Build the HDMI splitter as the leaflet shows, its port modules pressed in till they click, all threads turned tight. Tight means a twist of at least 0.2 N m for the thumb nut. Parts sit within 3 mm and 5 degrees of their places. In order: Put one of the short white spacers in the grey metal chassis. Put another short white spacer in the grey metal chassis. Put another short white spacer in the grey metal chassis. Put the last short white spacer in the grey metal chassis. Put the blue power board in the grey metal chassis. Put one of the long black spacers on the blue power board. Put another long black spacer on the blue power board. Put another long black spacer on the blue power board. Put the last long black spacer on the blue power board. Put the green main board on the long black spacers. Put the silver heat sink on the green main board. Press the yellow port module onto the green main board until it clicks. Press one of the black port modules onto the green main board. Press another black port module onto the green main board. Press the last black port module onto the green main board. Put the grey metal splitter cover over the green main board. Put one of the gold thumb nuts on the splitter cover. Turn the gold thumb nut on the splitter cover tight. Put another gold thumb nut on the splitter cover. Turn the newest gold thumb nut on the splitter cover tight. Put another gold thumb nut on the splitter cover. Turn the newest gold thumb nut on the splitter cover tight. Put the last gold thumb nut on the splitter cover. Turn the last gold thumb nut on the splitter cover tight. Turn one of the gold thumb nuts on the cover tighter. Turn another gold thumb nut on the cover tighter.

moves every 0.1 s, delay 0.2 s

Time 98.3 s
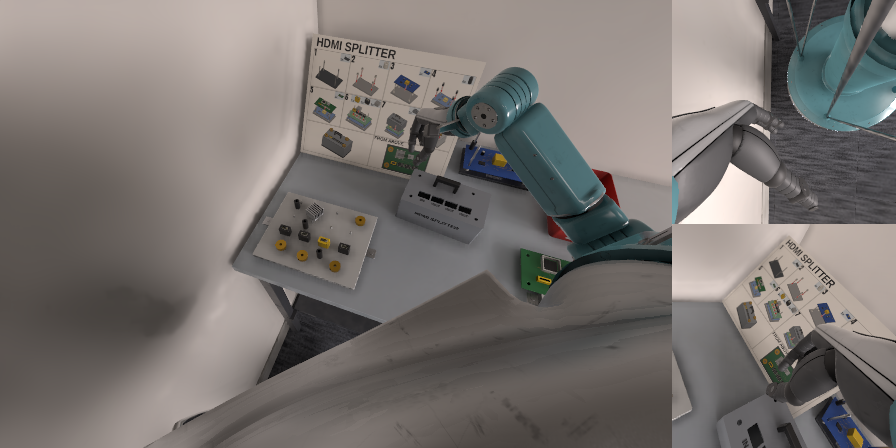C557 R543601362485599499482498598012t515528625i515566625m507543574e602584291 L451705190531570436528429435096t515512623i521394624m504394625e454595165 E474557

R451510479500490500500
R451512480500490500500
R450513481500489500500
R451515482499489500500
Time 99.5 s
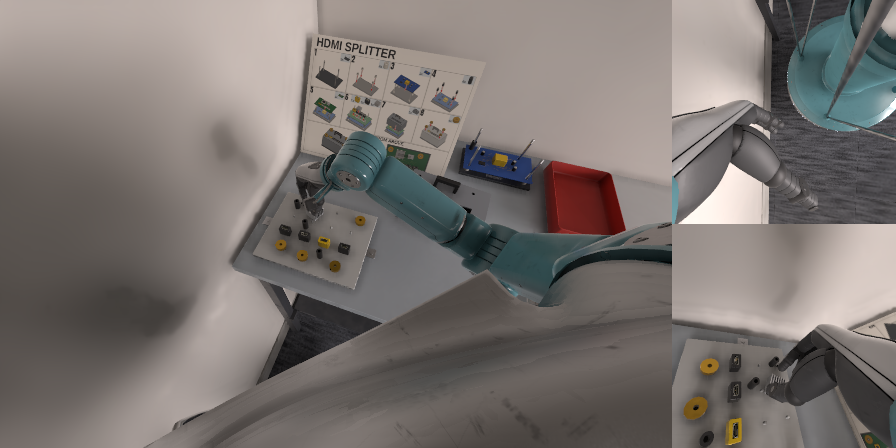C557 R487619341489599492443500582012t515528625i515566625m507543574e569597297 L452705190531570436528429435096t515512623i521394624m504394625e454595165 E474557

R500500500
hold
R500501500
R500509498
R499518497
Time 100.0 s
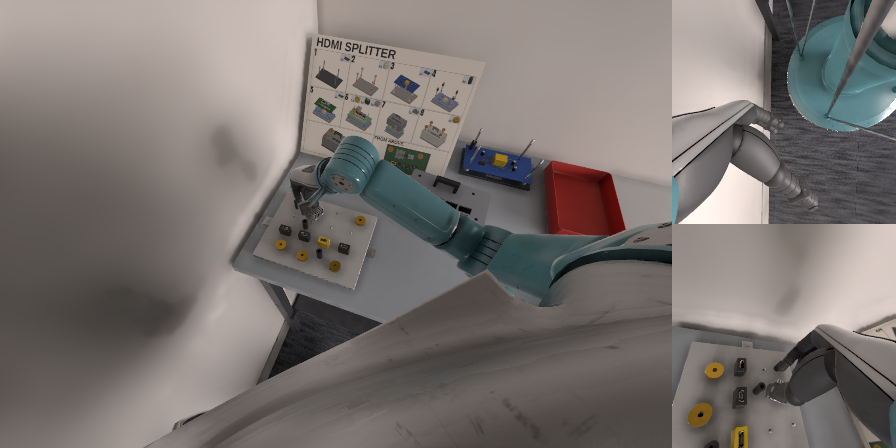C557 R484620340488599492442500581012t515528625i515566625m507543574e567597297 L451705190531570436528429435096t515512623i521394624m504394625e454595165 E474557

R499524497
R499526497
R499523498
R500517500
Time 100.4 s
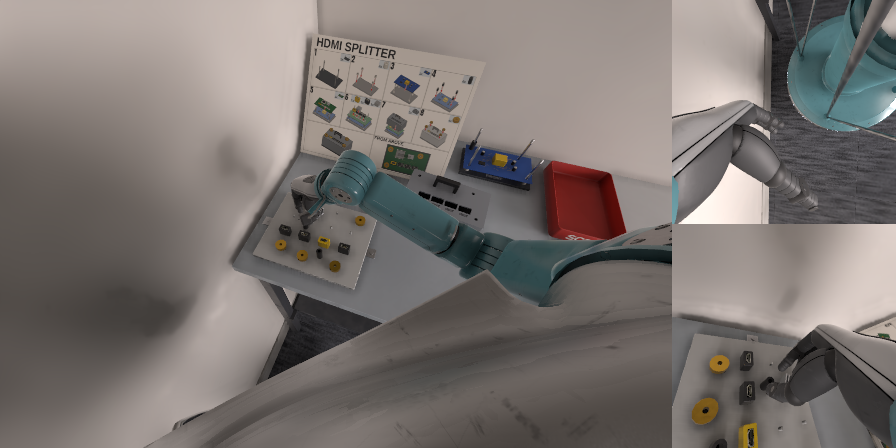C557 R484628339488599492442500581012t515528625i515566625m507543574e568598294 L451705190531570436528429435096t515512623i521394624m504394625e454595165 E474557

R500509500
hold
R500500500
hold
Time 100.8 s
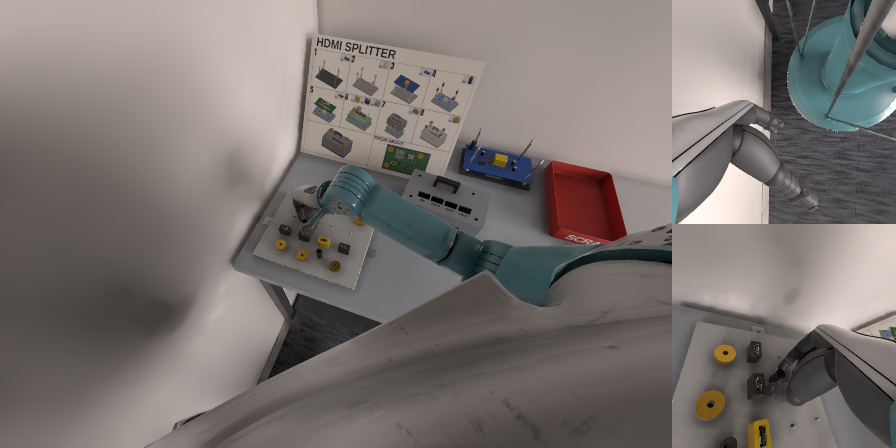C557 R484634339488599492442500581012t515528625i515566625m507543574e568600291 L451705190531570436528429435096t515512623i521394624m504394625e454595165 E474557

Rt500504499i500498500
Rt500506499i500496500
Rt500506500
Ri500496500
Rt499503500i500496500
Rt499504500i500496500
Rt500505500i501496500
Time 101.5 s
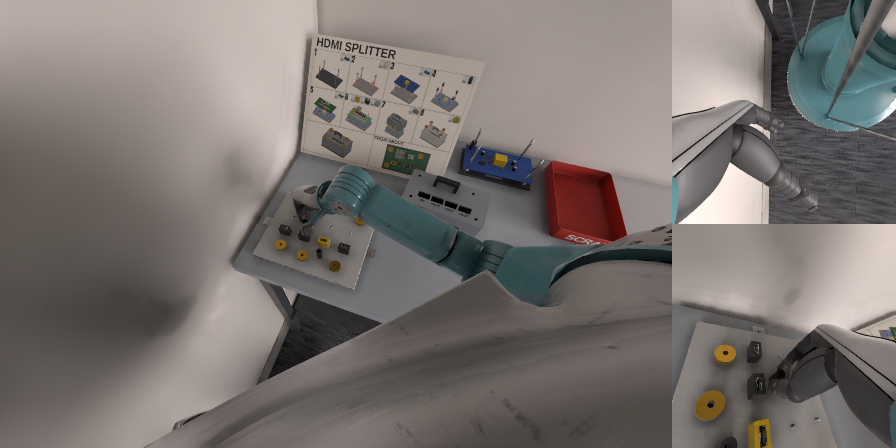C557 R484634339488599492442500581004t516533624i515563625m507543574e569600291 L451705190531570436528429435096t515512623i521394624m504394625e454595165 E474557

Rt500502499i500498499
Rt501505498i501494498m500500499
Rt501509497i501491497m500500497
R500498500t501510497i501491497
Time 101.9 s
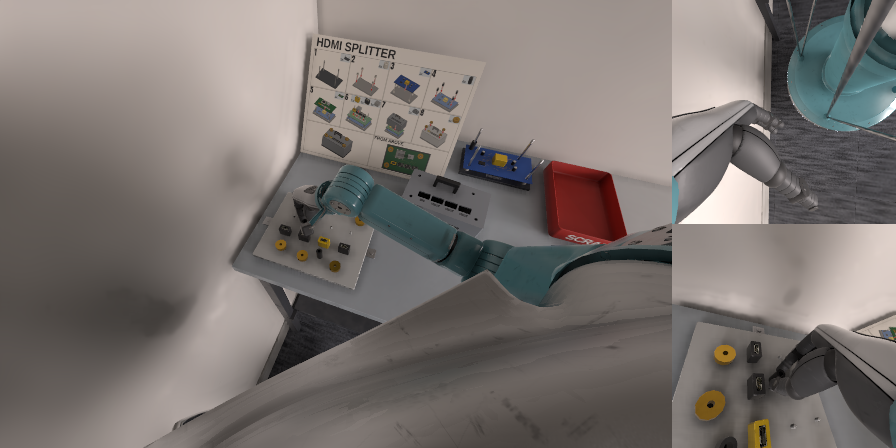C557 R484633339488599492442500581001t515535625i516561626m507543574e569600291 L451705190531570436528429435096t515512623i521394624m504394625e454595165 E474557

R500490500t501510497i502490497m500500497
R502480501500501500500m500500497
R514471505500505499500m500500497
R527468510500509499500m500500497
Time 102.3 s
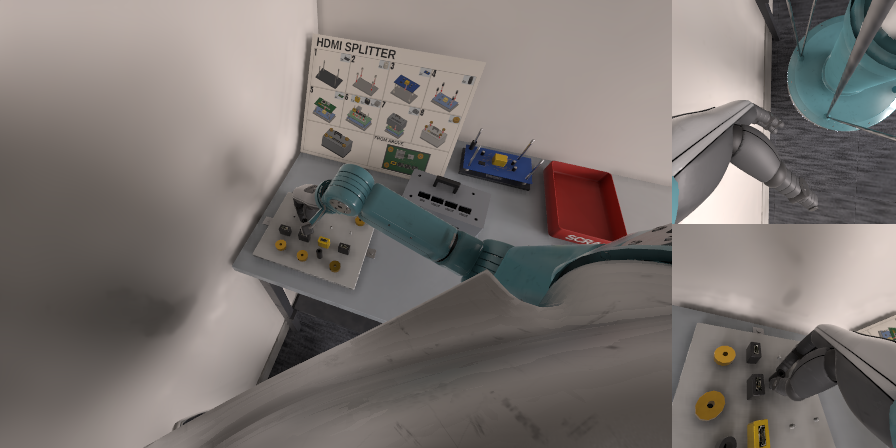C557 R484633339488599492442500581000t515536624i516559625m507543571e568599292 L451705190531570436528429435096t515512623i521394624m504394625e454595165 E474557

R539472514499511500500
R547478516499511500500m500500497
R551483518500512500500
R552487518500512500500
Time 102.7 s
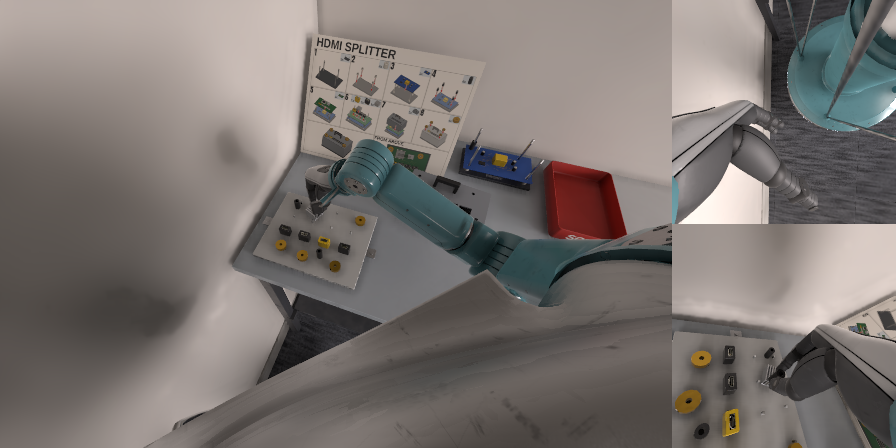C557 R492621342488599493449500586000t515536624i516559625m507544568e574597294 L452705190531570436528429435096t515512623i521394624m504394625e454595165 E474557

R552490518500512500500m500501498
R552491519500512499500
R552492519500512499500
R552493519500512500500
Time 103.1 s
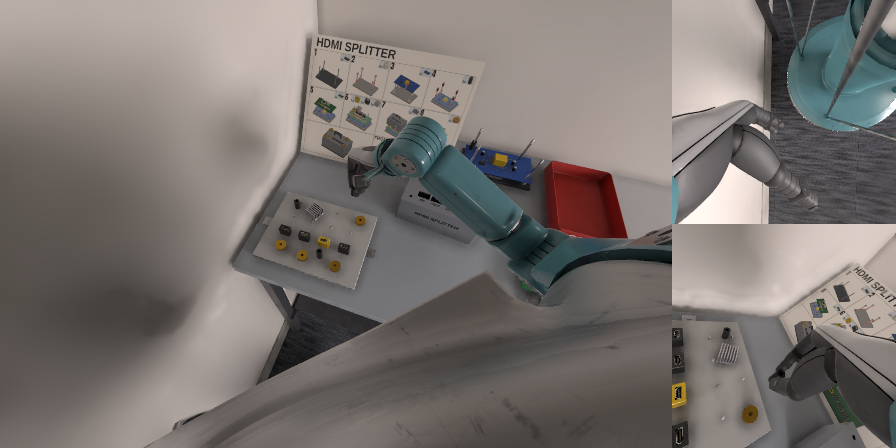C557 R516614350486599495467500594000t515536624i516559625m507544565e588593292 L451705190531570436528429435096t515512623i521394624m504394625e454595165 E474557

R553494519500512500500
R553495519500512499500
R553495519500512499500
R553496518500512500500
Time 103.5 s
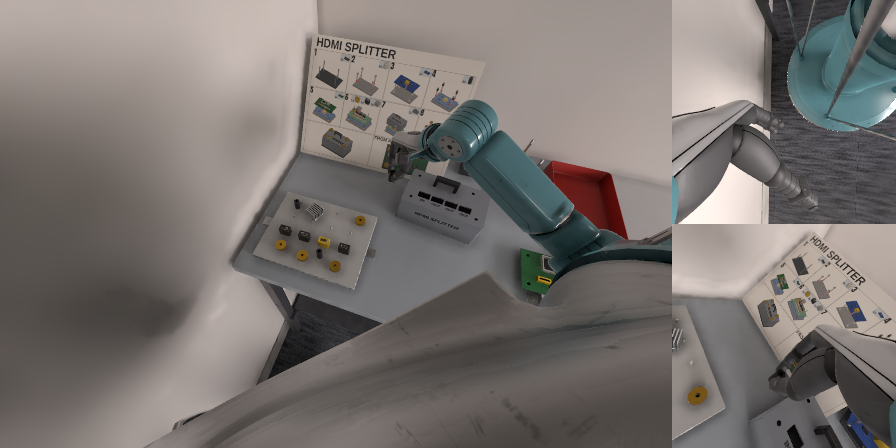C557 R538611358486599498484500599001t515536624i516559625m507545564e599587288 L451705190531570436528429435096t515512623i521394624m504394625e454595165 E474557

R553497518500513500500
R553497519500513499500
R553497519500512499500e512489497
R553497519500512499500
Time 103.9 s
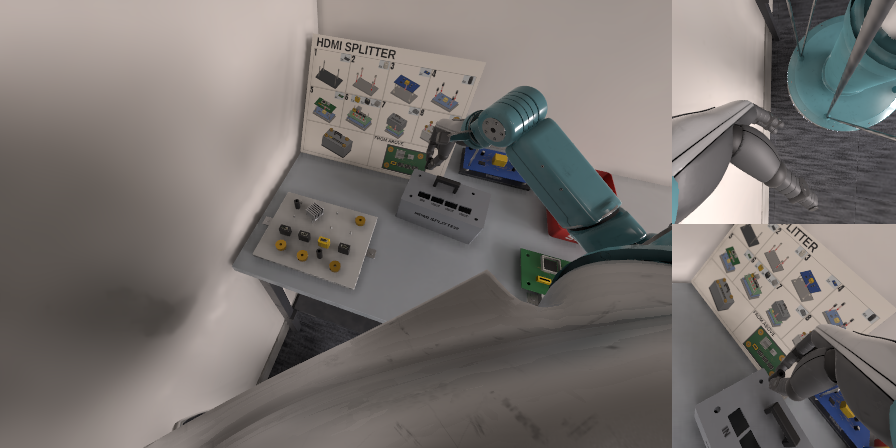C557 R557609365485599500499500600001t515536624i516559625m507545564e607583284 L451705190531570436528429435096t515512623i521394624m504394625e454595165 E474557

R553498519500512499500
R553498519500512500500
R553499518500512500500
R552499518501512499500t502510497i501491497m500501499
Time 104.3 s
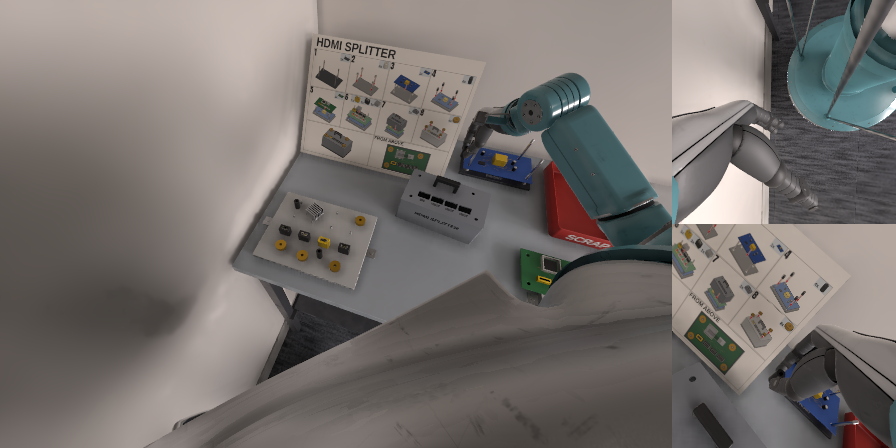C557 R583607375486599502519501598001t515536624i516559625m507545564e611579284 L451705190531570436528429435096t515512623i521394624m504394625e454595165 E474557

R552499519501512499500
R553499519500513499500
R553500519500513499500
R551501518500512499500
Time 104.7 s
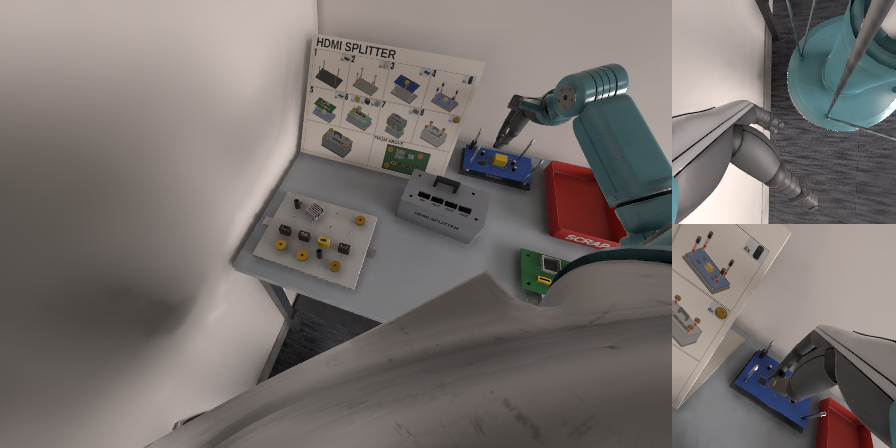C557 R605607382486599505536500593001t516536624i516559625m507545563e612575287 L451705190531570436528429435096t515512623i521394624m504394625e454595165 E474557

R547502517500510499500
R540502514501509499500
R527504510501506499500
R514506506500504499500
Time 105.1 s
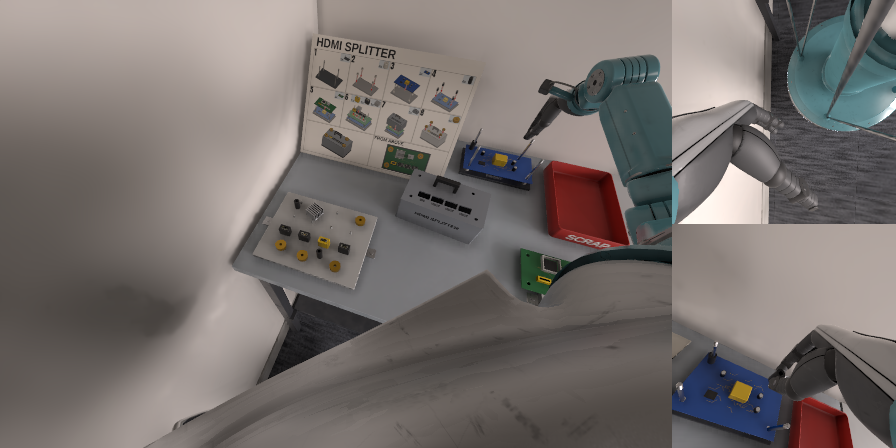C557 R627607390487599506551501586001t516536624i516559625m507546563e612570294 L451705190531570436528429435096t515512623i521394624m504394625e454595165 E474557

R506505503
hold
hold
R499500499
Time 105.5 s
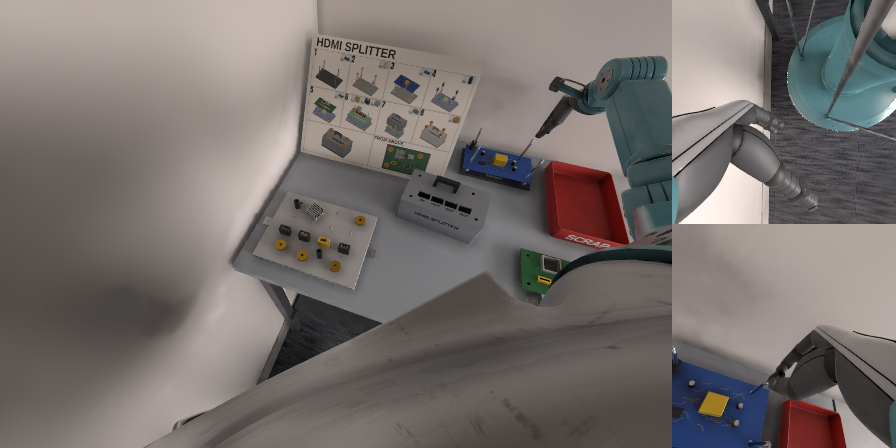C557 R635609393488599507557501582001t516536624i516559625m507546563e611567298 L451705190531570436528429435096t515512623i521394624m504394625e454595165 E474557

hold
hold
hold
R499502501501500501500
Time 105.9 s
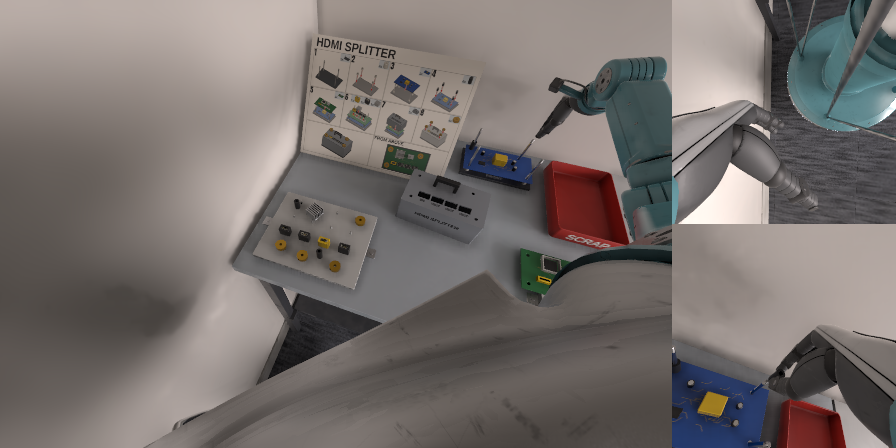C557 R635609393489599507557500582001t516536624i516559625m507546563e611567298 L451705190531570436528429435096t515512623i521394624m504394625e454595165 E474557

R497504501
R497505501502500500500
R498505501
R499505501
R500506500
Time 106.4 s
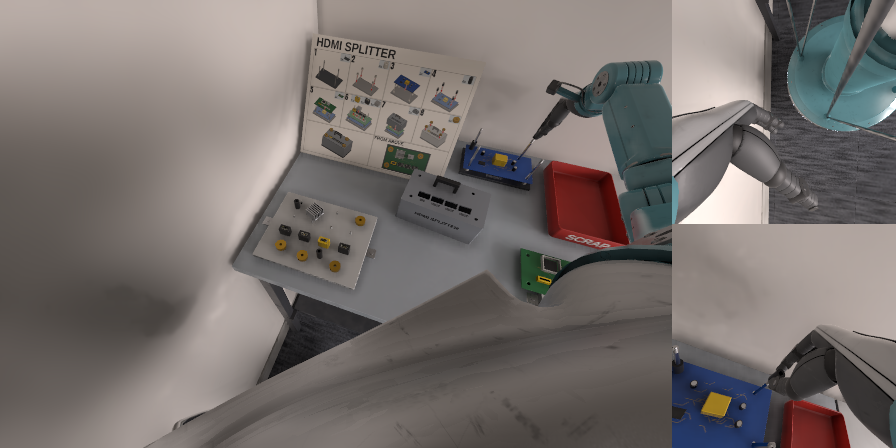C557 R634611393488599509557499582001t516536624i516559625m507546563e610569298 L451705190531570436528429435096t515512623i521394624m504394625e454595165 E474557

R500506500
R500506500
R500506500
R500506500
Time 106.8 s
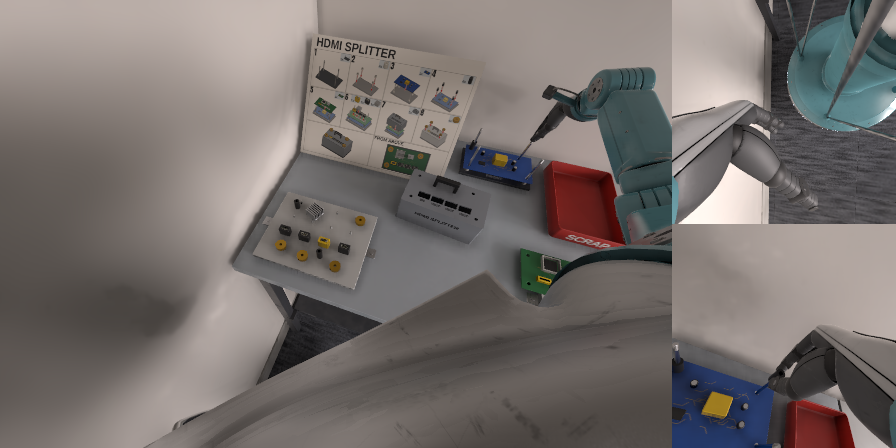C557 R633613393488599509557499582001t516536624i516559625m507546563e610570298 L451705190531570436528429435096t515512623i521394624m504394625e454595165 E474557

R500504500
R500502500
hold
hold
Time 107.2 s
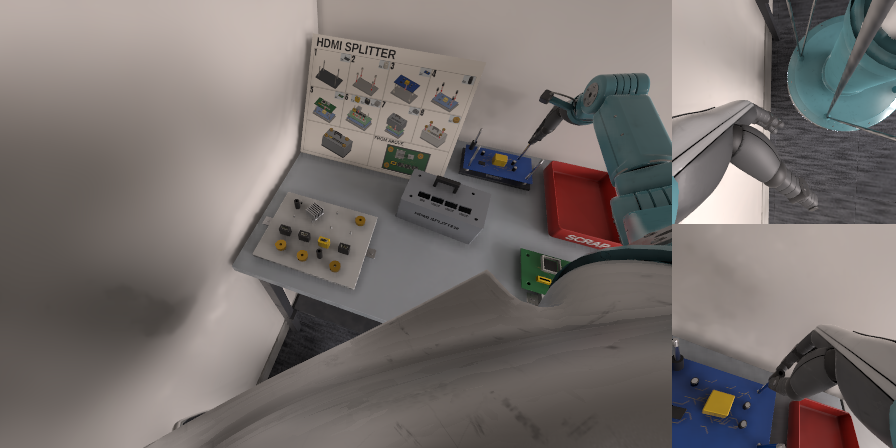C557 R633615393488599510557499582001t516536624i516559625m507546563e609570298 L451705190531570436528429435096t515512623i521394624m504394625e454595165 E474557

R500501500
R500507500
R500514500
R500520500
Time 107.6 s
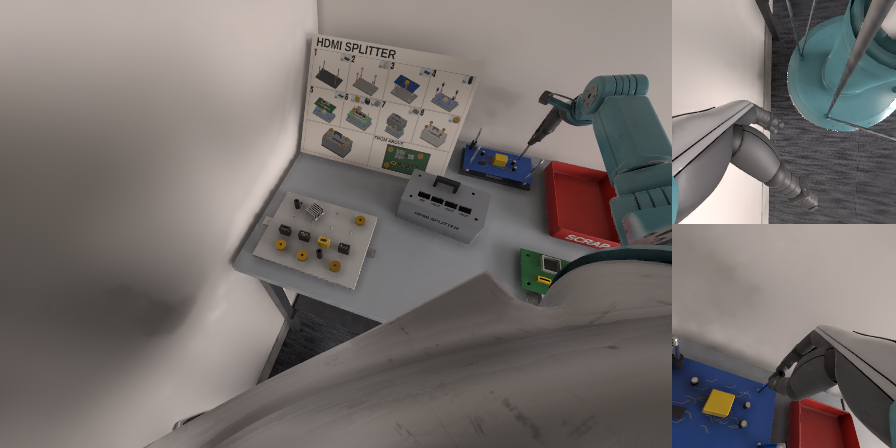C557 R633616393488599510557499582001t516536624i516559625m507546563e609570298 L451705190531570436528429435096t515512623i521394624m504394625e454595165 E474557

R500524500
R500521500
R499515500
R499511500
